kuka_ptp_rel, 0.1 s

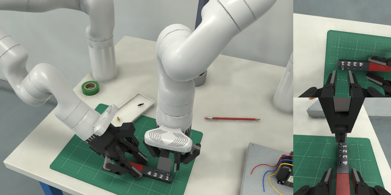R joints -34 70 -55 120 22 7 72, 441 -88 27, 4 74 -67, 100 -5 0, 39. L joints 22 46 -31 91 29 50 116, 443 -2 70, 0 0 -100, 0 -100 0, 22. Camera 835 45 619, -73 -20 -66, -26 97 0

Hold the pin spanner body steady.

R: PTP_REL {A1 -0.08, A2 0.07, A3 -0.08, A4 -0.11, A5 0.03, A6 0.17, A7 0.04}
R: GRIP(0.0)
